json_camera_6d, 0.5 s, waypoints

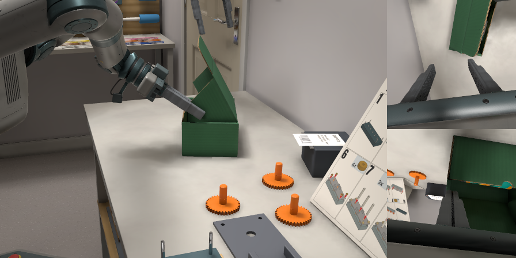R 15 -42 1174, 83 53 17, 4 -36 93, 2. L 64 -293 1307, 21 94 28, -94 27 -20, 75. Base. Camera 501, 1 -93 -36
{"right": {"position": [0.015, -0.042, 1.174], "rotation": [-0.559, 0.763, 0.323, 0.042, -0.363, 0.931], "gripper": 0.002}, "left": {"position": [0.064, -0.293, 1.307], "rotation": [0.264, 0.221, -0.939, -0.941, 0.273, -0.200], "gripper": 0.075}, "base": [0.000, 0.000, 0.000]}

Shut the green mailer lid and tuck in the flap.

{"right": {"position": [0.015, -0.041, 1.174], "rotation": [-0.565, 0.761, 0.319, 0.041, -0.361, 0.932], "gripper": 0.000}, "left": {"position": [0.085, -0.255, 1.225], "rotation": [-0.009, 0.361, -0.932, -0.991, 0.120, 0.055], "gripper": 0.075}, "base": [0.000, 0.000, 0.000]}
